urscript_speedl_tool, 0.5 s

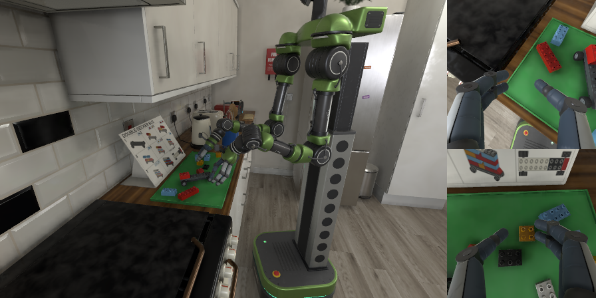R -139 487 1165, -58 78 22, 20 -12 97, 43, tips 0 -31 145, 12 30 146, -12 29 147. L -40 436 811, -56 78 -26, -32 9 94, 42, tips 0 31 145, 12 -29 147, -12 -29 147. Base. Camera 1460, 0 35 94, 100 0 0

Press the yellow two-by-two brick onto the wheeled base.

speedl(in_tool([-0.001, 0.009, 0.004, -0.02, -0.01, 0.03]), a=5) # right
rq_move(169) # right
set_thumb([0.000, 0.000, 0.000]) # right
set_index([0.000, 0.000, 0.000]) # right
set_middle([0.000, 0.000, 0.000]) # right
speedl(in_tool([0.000, 0.000, 0.000, 0.00, 0.00, 0.00]), a=5) # left
rq_move(168) # left
set_thumb([0.000, 0.000, 0.000]) # left
set_index([0.000, 0.000, 0.000]) # left
set_middle([0.000, 0.000, 0.000]) # left
set_base([0.000, 0.000, 0.000])
